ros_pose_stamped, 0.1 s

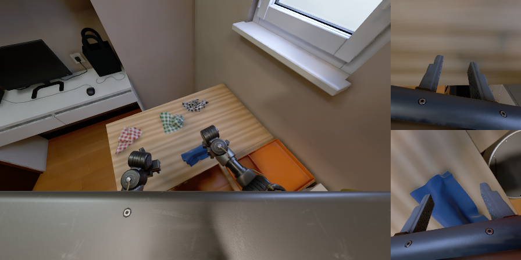R 434 -98 76, 1 -14 -99, -100 -4 0, 74. L 303 233 82, 0 0 -100, 21 -98 0, 40. Base. Head 0 58. Camera 119 0 825, 53 0 -85, 0 -100 0
right_pose: {position: {x: 0.4343, y: -0.0984, z: 0.0760}, orientation: {x: 0.721, y: -0.690, z: 0.053, w: 0.049}}
right_gripper: {position: 0.0739}
left_pose: {position: {x: 0.3028, y: 0.2326, z: 0.0820}, orientation: {x: 0.994, y: 0.108, z: 0.000, w: 0.001}}
left_gripper: {position: 0.0397}
base: {forward: 0.0000, left: 0.0000, turn_left: 0.000}
head: {pan: 0.000, tilt: 1.014}

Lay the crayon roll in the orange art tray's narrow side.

right_pose: {position: {x: 0.4432, y: -0.0739, z: 0.0729}, orientation: {x: 0.762, y: -0.644, z: 0.054, w: 0.044}}
right_gripper: {position: 0.0769}
base: {forward: 0.0000, left: 0.0000, turn_left: -0.001}
